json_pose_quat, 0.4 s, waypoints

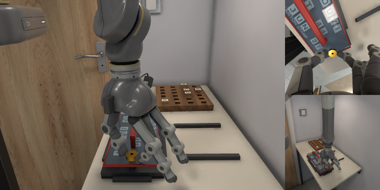R 375 -187 64, 0 0 -100, 75 -67 0, 25, tips 0 -25 175, 30 111 167, 0 24 178, -30 112 167. Camera 347 -590 354, 13 92 -36, 99 -16 -4
{"arm": {"position": [0.375, -0.187, 0.064], "rotation": [0.001, 0.913, 0.409, 0.002], "gripper": 0.025, "thumb": [0.000, -0.025, 0.175], "index": [0.030, 0.111, 0.167], "middle": [0.000, 0.024, 0.178], "ring": [-0.030, 0.112, 0.167]}}

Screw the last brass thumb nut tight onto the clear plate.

{"arm": {"position": [0.375, -0.186, 0.064], "rotation": [0.000, 0.621, 0.784, 0.002], "gripper": 0.022, "thumb": [0.000, -0.022, 0.175], "index": [0.030, 0.125, 0.157], "middle": [0.000, 0.021, 0.177], "ring": [-0.030, 0.125, 0.157]}}
